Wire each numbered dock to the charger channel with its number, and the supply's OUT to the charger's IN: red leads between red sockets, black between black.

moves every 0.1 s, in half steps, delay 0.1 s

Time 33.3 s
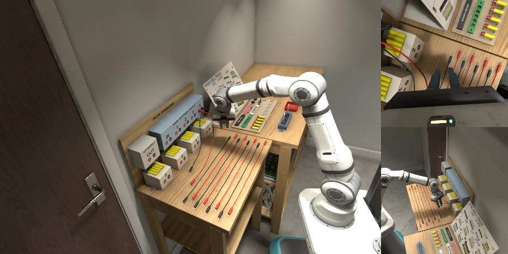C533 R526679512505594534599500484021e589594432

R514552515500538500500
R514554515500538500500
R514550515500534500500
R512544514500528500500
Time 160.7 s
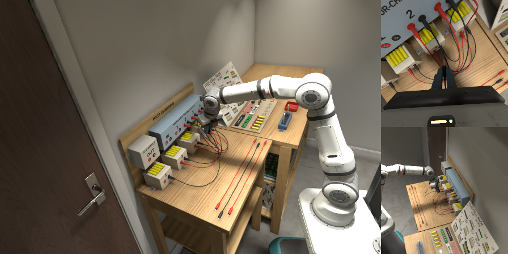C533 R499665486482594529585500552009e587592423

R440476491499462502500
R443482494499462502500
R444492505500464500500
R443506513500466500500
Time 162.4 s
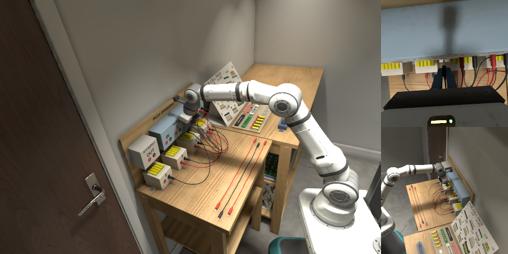C533 R474664490471594518552500585009e571603432

R484498510
R480500510
R482500511
R480500510
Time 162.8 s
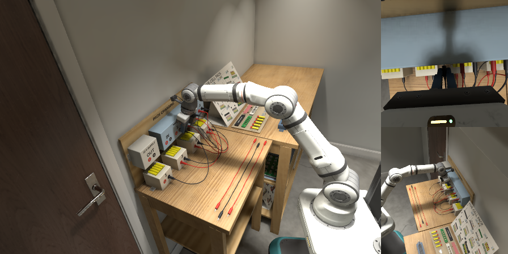C533 R471664492472594518553500585009e567606434

R479500512501500503500
R482500509
R484502510
R485502508
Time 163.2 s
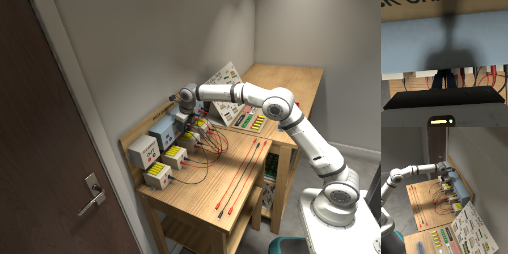C533 R470664492473595517553500585009e566608435

R492502504
R500502500
R503502499
hold
hold
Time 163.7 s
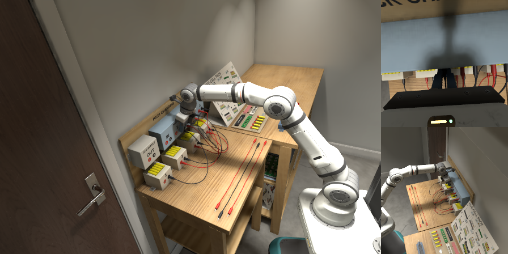C533 R470664492470594519553500585009e568606434

R503500499498500499512
hold
hold
hold
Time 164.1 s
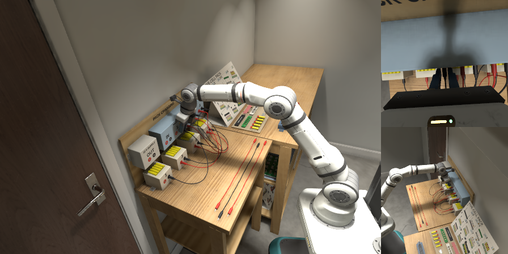C533 R470664492471594518553500585021e568606434

hold
R501494498
R506486496500498500500
R520480485502494501500
R533480475500488500500
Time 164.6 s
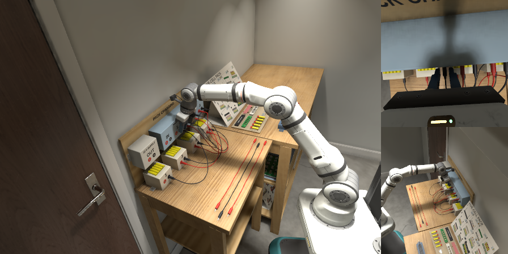C533 R471663492471594518552500585021e568605434

R543486457500478500500
R547496446500470500500
R543510434500464500500
R536520428501462498500
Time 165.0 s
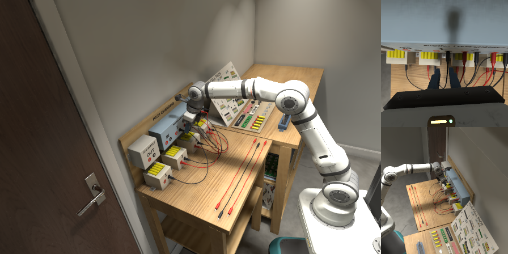C533 R480661482467594513536500593021e580596426

R529528425501462498500
R529528423500462500500
R529528423498462499500
R527530423498460499500
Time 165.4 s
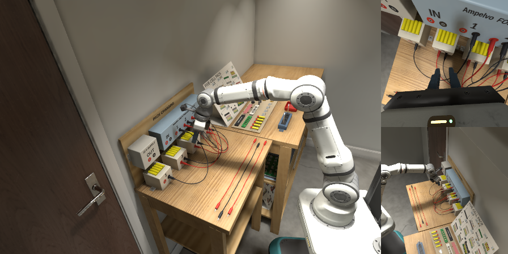C533 R486666466465594504509499600021e588592420

R527530423500460500500
R527528423500462500500
R529528423499462497500
R527530425499460497500
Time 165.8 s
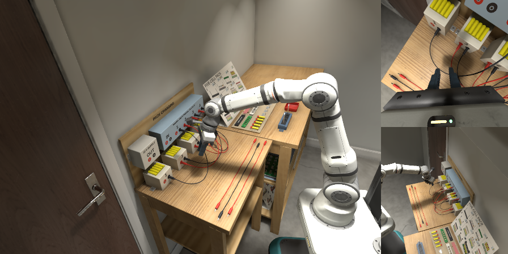C533 R492672450466594494481499598021e593589415

R529530423500460500500
R530528421500462500500
R531528424500462500500
R529528425498460499500
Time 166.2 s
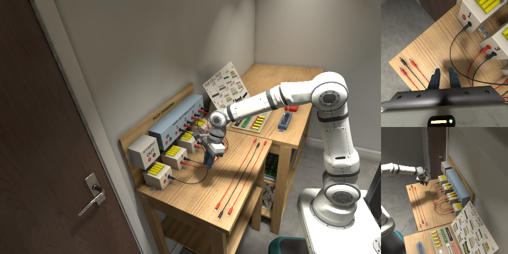C533 R497678436469594486457499590021e596588412

R529530425498460499500
R529530425500462500500
R523536430500462500500
R519542437500462500500
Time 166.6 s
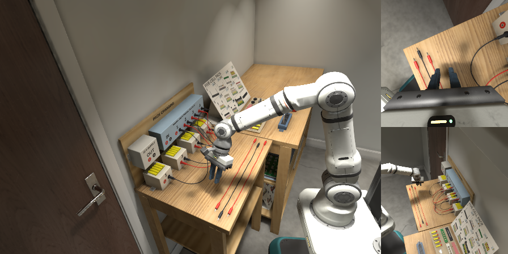C533 R504685418475594477431499572021e598587409

R509548453499466497500
R503546465498474499500
R500536481500482500500
R499524489500490500500
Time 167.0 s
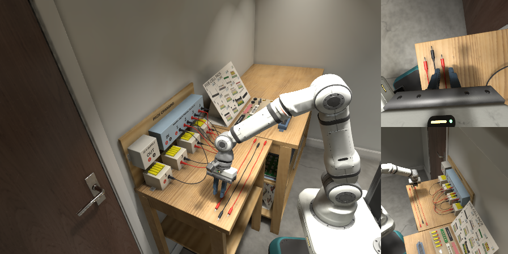C533 R505695409481594472417500555021e592589409

R499512496500496500500
R498504499
hold
hold
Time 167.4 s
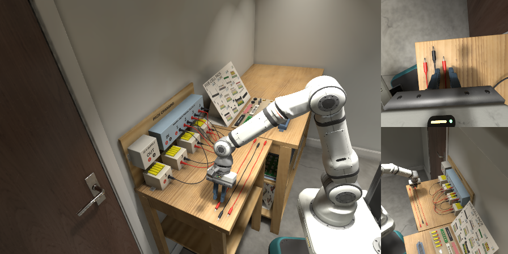C533 R505697408482594471415500553021e591589409

hold
R499508497
R497518495
R494528492
R494530492
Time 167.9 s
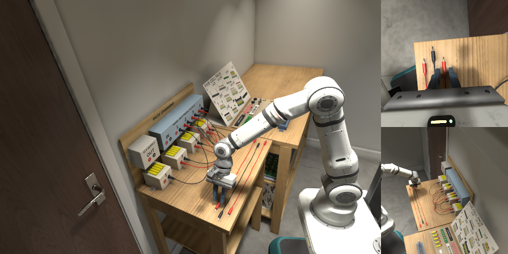C533 R504700407482594471415500553021e588590409

R494524492
R497514495
R499508497
hold
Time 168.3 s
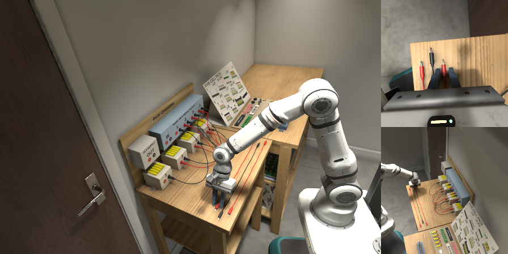C533 R504704406482594471415500553021e586591409

R500502500500500500479
hold
hold
hold
hold
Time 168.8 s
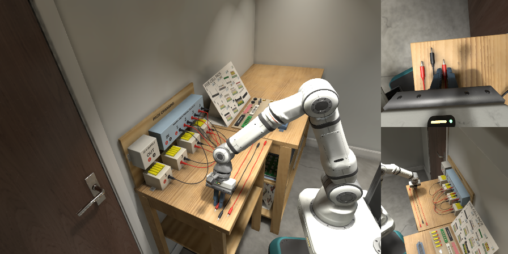C533 R504704406482594471415500553010e586591409

hold
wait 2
R499496502500502500500
R501488504
R506472508500508500500
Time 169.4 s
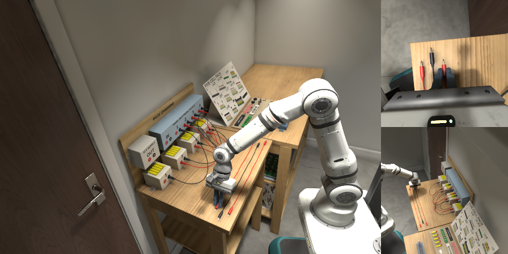C533 R504703406482594471416500553010e587591409

R508460513500514500500
R509448518500522500500
R506444519500530500500
R498446520500536500500
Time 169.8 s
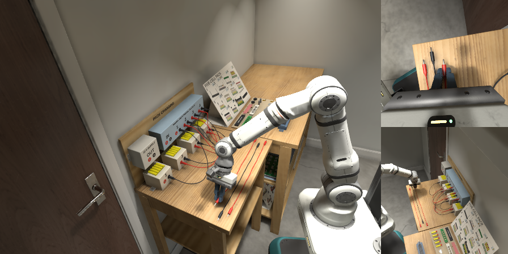C533 R505696408479594473421500561010e593589408

R487454521500536500500
R472468520500536500500
R462480519500538500500
R452488518500538500500
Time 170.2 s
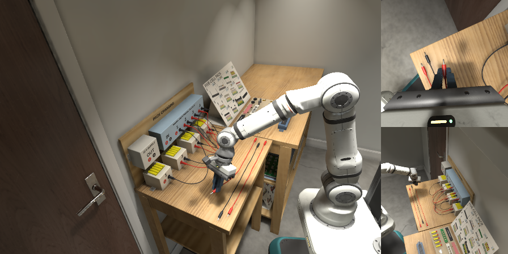C533 R502686413472594480442500581010e598587407

R448492519500538500500
R445492520500538500500
R448492519500538500500
R448492519502538501500
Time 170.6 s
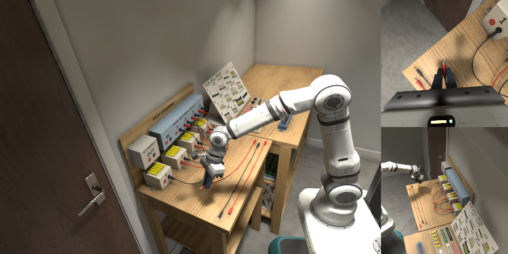C533 R491684417468594488467500594010e591589408

R448492519501538503500
R447492521499538502500
R447492521500538500500
R448492519500538500500
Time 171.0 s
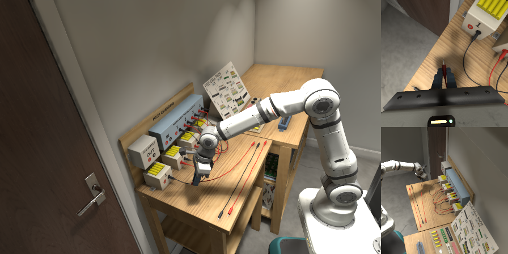C533 R481683421466594497490500600010e585591408

R450492519500538500500
R451498520499538502500
R453508522499538502500
R455522523500538500500
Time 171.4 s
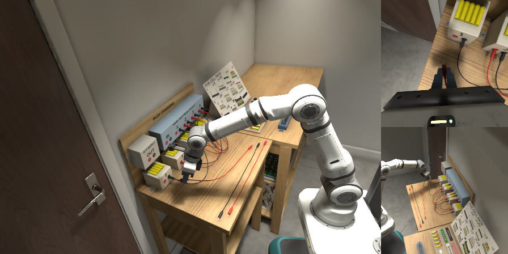C533 R470682425467594506518500598010e577595409

R458532524500536500500
R460542525502532501500
R465546524502528501500
R468544521500520500500
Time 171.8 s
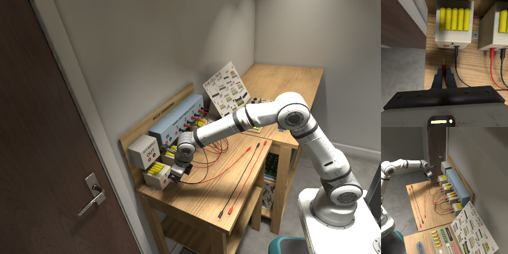C533 R461689431470594515545500589010e564603410

R474536517500514500500
R484522511
R491512508
R497504503
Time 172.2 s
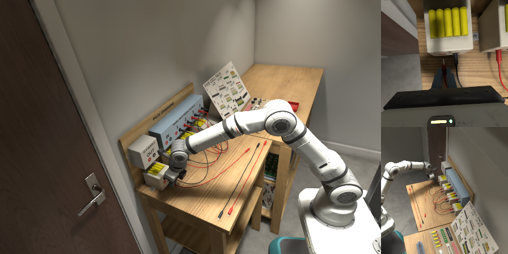C533 R456696434472594518552499585010e558607411

hold
hold
hold
hold
R494498504
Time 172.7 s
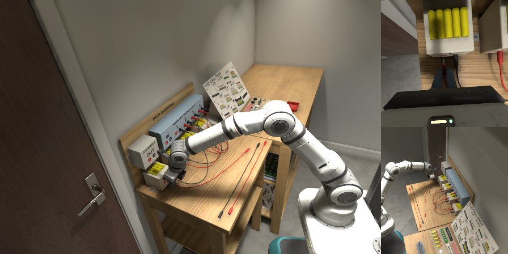C533 R455696434471594518552500585010e558607411

R489498507499502502500
R487500508
R485500508
R484500510
